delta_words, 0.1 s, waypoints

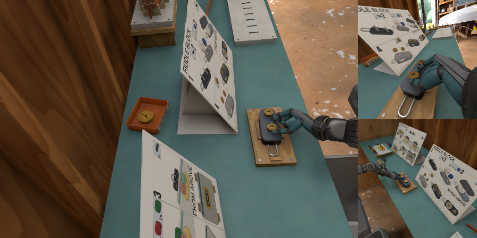R 195 665 506, -83 56 -1, -1 0 100, 8, tips 13 28 103, 13 59 105, 5 38 52. Base. Camera 724, -9 76 65, 99 12 0

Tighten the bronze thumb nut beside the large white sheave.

R right 1 away 4 cw 5 close 8t510542470i510451464m500500500 B499499500
